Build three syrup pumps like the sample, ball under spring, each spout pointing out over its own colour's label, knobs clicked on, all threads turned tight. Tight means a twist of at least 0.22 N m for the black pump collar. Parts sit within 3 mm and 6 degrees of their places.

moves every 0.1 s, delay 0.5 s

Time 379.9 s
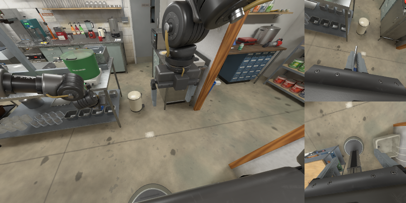C545 R516565313500600501599500517110e573470293 L420619365489576564598500517009e380532303 E490545

B508501501
B505501504
B509501510
B516501518
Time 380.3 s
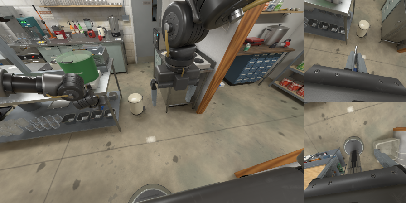C545 R517565312500600499599500517110e575470288 L420621364489577563598500517009e381532297 E490545

B522501526
L497504505 B528502532
R498501504 B533502539
B538502544
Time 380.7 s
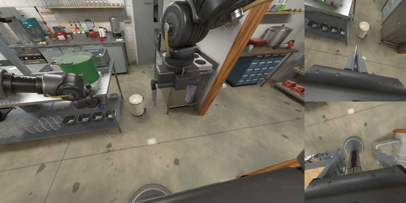C545 R516565313500600500599500517110e573470290 L420620365489576564598500517009e380532299 E490545

R498499498 B542503549
B547503556
B551504560
R498501503 B555504564
